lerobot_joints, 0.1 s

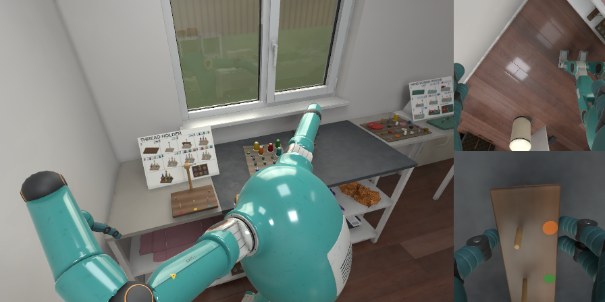R joints 50 102 -104 32 165 -70 -122, 192 -837 55, 1 0 -100, 65 76 1, 60, tips 0 -40 146, 12 37 147, -12 37 147. L joints 68 129 -29 101 -55 105 -79, 315 484 359, 0 0 -100, 0 -100 0, 126, tips 0 75 145, 12 -74 147, -12 -74 147. Torso joints 431. Base. Camera -195 528 892, 52 -65 -56, -80 -60 -6
{"right_j1.pos": 50.5, "right_j2.pos": 102.3, "right_j3.pos": -104.2, "right_j4.pos": 32.4, "right_j5.pos": 165.0, "right_j6.pos": -70.4, "right_j7.pos": -122.5, "right_grip.pos": 47, "right_thumb_x.pos": 0.0, "right_thumb_y.pos": -39.7, "right_thumb_z.pos": 145.9, "right_index_x.pos": 11.5, "right_index_y.pos": 36.9, "right_index_z.pos": 146.8, "right_middle_x.pos": -11.5, "right_middle_y.pos": 37.1, "right_middle_z.pos": 146.5, "left_j1.pos": 68.1, "left_j2.pos": 128.6, "left_j3.pos": -29.5, "left_j4.pos": 100.9, "left_j5.pos": -54.7, "left_j6.pos": 105.4, "left_j7.pos": -79.4, "left_grip.pos": 100, "left_thumb_x.pos": 0.0, "left_thumb_y.pos": 75.1, "left_thumb_z.pos": 145.5, "left_index_x.pos": 11.5, "left_index_y.pos": -74.1, "left_index_z.pos": 146.5, "left_middle_x.pos": -11.5, "left_middle_y.pos": -74.1, "left_middle_z.pos": 146.5, "t1.pos": 430.6, "forward.pos": 0.0, "left.pos": 0.0, "turn_left.pos": 0.0}

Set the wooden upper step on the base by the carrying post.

{"right_j1.pos": 50.5, "right_j2.pos": 102.4, "right_j3.pos": -104.2, "right_j4.pos": 32.5, "right_j5.pos": 164.9, "right_j6.pos": -70.4, "right_j7.pos": -122.5, "right_grip.pos": 32, "right_thumb_x.pos": 0.0, "right_thumb_y.pos": 2.2, "right_thumb_z.pos": 129.7, "right_index_x.pos": 11.5, "right_index_y.pos": 5.4, "right_index_z.pos": 137.7, "right_middle_x.pos": -11.5, "right_middle_y.pos": 4.6, "right_middle_z.pos": 137.4, "left_j1.pos": 68.1, "left_j2.pos": 128.6, "left_j3.pos": -29.5, "left_j4.pos": 100.9, "left_j5.pos": -54.7, "left_j6.pos": 105.3, "left_j7.pos": -79.4, "left_grip.pos": 100, "left_thumb_x.pos": 0.0, "left_thumb_y.pos": 75.1, "left_thumb_z.pos": 145.5, "left_index_x.pos": 11.5, "left_index_y.pos": -74.1, "left_index_z.pos": 146.5, "left_middle_x.pos": -11.5, "left_middle_y.pos": -74.1, "left_middle_z.pos": 146.5, "t1.pos": 430.6, "forward.pos": -0.1, "left.pos": -0.1, "turn_left.pos": 0.0}
